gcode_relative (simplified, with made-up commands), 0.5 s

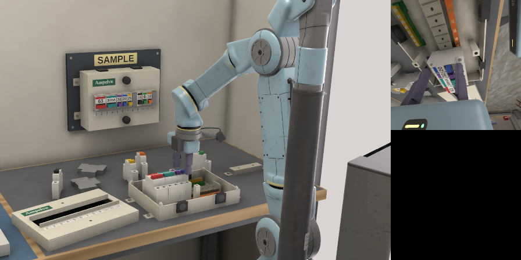R 419 -61 98, 0 0 -100, -96 29 0, 51. Base. Camera -511 980 621, 63 -72 -28, -75 -66 4

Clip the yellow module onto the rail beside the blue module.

G91 G1 X93.0 Y10.3 Z21.7 A-0.1 B-0.1 C-2.7 S56.2
